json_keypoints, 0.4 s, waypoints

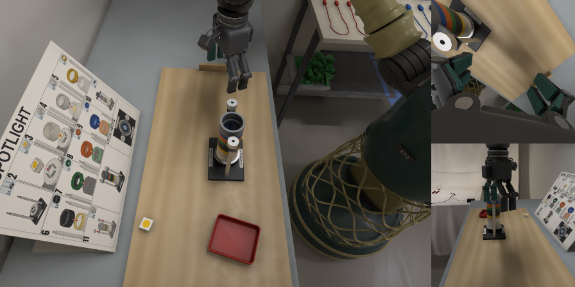R 649 -343 195, 0 0 -100, 0 -100 0, 112. Camera 895 86 655, -25 -46 -85, -91 41 5
{"arm": {"points": [648.8, -343.1, 315.1, 648.8, -277.2, 195.0, 648.8, -409.1, 195.1]}}

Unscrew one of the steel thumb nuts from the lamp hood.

{"arm": {"points": [648.6, -341.8, 329.4, 648.2, -296.4, 209.5, 649.0, -387.0, 209.4]}}
